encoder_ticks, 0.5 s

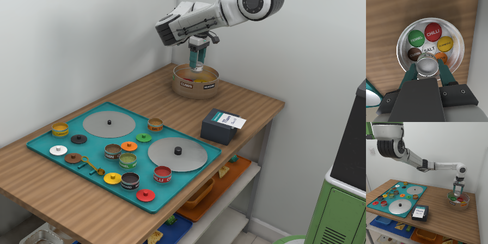R joints -2 58 81 76 -57 -91 -72, 722 -347 134, 0 1 -100, 0 -100 -1, 55. Torso joints 564. Base. Camera -203 1237 893, 45 -74 -50, -82 -56 10
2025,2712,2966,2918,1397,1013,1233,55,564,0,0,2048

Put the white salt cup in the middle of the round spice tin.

2041,2715,2958,2904,1398,1017,1233,45,563,0,0,2048
